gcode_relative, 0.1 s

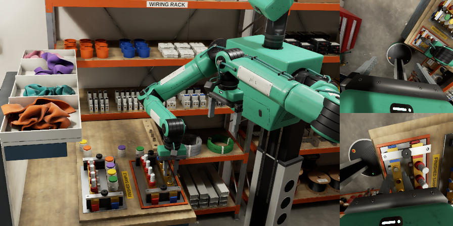R 417 -108 117, 1 1 -100, 94 -35 1, 31. L 401 143 465, 0 0 -100, 0 -100 0, 110. Base. Camera 1224 999 1039, -52 -74 -43, -83 55 6

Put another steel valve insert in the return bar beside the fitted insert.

T1 G91 G1 X-8.7 Y-20.0 Z2.3
